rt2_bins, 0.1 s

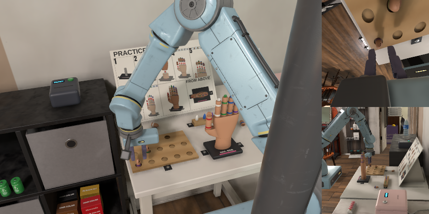R 424 272 50, -1 -2 -100, -15 -99 2, 24. Base. Camera -216 359 608, 83 -23 -51, -28 -96 -3

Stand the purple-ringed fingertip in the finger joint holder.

0 128 128 128 129 128 127 170 128 128 128
